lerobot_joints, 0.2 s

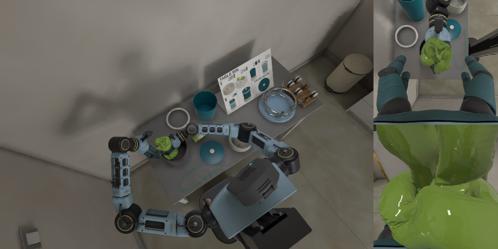R joints 54 5 -64 76 111 -36 28, 477 232 259, -1 99 -14, 100 1 0, 0, tips 19 -3 132, 19 7 133, -19 3 133, -19 -7 132. L joints 92 60 -67 91 117 -97 39, 483 230 364, 0 -50 -87, -100 -1 0, 110, tips 19 63 131, 19 -64 131, -19 -63 131, -19 63 131. Torso joints 668. Base. Camera 91 176 1313, 38 -14 -91, -52 -85 -9
{"right_j1.pos": 53.5, "right_j2.pos": 4.9, "right_j3.pos": -63.6, "right_j4.pos": 75.6, "right_j5.pos": 111.2, "right_j6.pos": -36.0, "right_j7.pos": 27.5, "right_grip.pos": 0, "right_thumb_x.pos": 18.5, "right_thumb_y.pos": -3.2, "right_thumb_z.pos": 132.3, "right_index_x.pos": 18.6, "right_index_y.pos": 7.1, "right_index_z.pos": 133.5, "right_middle_x.pos": -18.6, "right_middle_y.pos": 3.3, "right_middle_z.pos": 132.8, "right_ring_x.pos": -18.6, "right_ring_y.pos": -7.3, "right_ring_z.pos": 132.4, "left_j1.pos": 91.6, "left_j2.pos": 60.1, "left_j3.pos": -67.2, "left_j4.pos": 91.5, "left_j5.pos": 116.5, "left_j6.pos": -96.5, "left_j7.pos": 38.9, "left_grip.pos": 99, "left_thumb_x.pos": 19.0, "left_thumb_y.pos": 62.5, "left_thumb_z.pos": 131.2, "left_index_x.pos": 18.6, "left_index_y.pos": -63.7, "left_index_z.pos": 131.5, "left_middle_x.pos": -18.6, "left_middle_y.pos": -63.3, "left_middle_z.pos": 131.4, "left_ring_x.pos": -18.6, "left_ring_y.pos": 63.3, "left_ring_z.pos": 131.4, "t1.pos": 668.2, "forward.pos": 0.0, "left.pos": 0.0, "turn_left.pos": 0.0}

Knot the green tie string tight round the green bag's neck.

{"right_j1.pos": 54.1, "right_j2.pos": 5.1, "right_j3.pos": -64.4, "right_j4.pos": 75.6, "right_j5.pos": 112.2, "right_j6.pos": -35.4, "right_j7.pos": 27.3, "right_grip.pos": 0, "right_thumb_x.pos": 18.5, "right_thumb_y.pos": 13.3, "right_thumb_z.pos": 123.5, "right_index_x.pos": 18.6, "right_index_y.pos": -18.4, "right_index_z.pos": 118.6, "right_middle_x.pos": -18.6, "right_middle_y.pos": -20.1, "right_middle_z.pos": 119.0, "right_ring_x.pos": -18.6, "right_ring_y.pos": 15.2, "right_ring_z.pos": 119.9, "left_j1.pos": 93.0, "left_j2.pos": 66.8, "left_j3.pos": -68.4, "left_j4.pos": 91.4, "left_j5.pos": 118.9, "left_j6.pos": -99.3, "left_j7.pos": 33.6, "left_grip.pos": 79, "left_thumb_x.pos": 19.0, "left_thumb_y.pos": 50.5, "left_thumb_z.pos": 131.2, "left_index_x.pos": 18.6, "left_index_y.pos": -52.7, "left_index_z.pos": 131.5, "left_middle_x.pos": -18.6, "left_middle_y.pos": -52.3, "left_middle_z.pos": 131.4, "left_ring_x.pos": -18.6, "left_ring_y.pos": 52.3, "left_ring_z.pos": 131.4, "t1.pos": 668.3, "forward.pos": 0.0, "left.pos": 0.1, "turn_left.pos": 0.0}
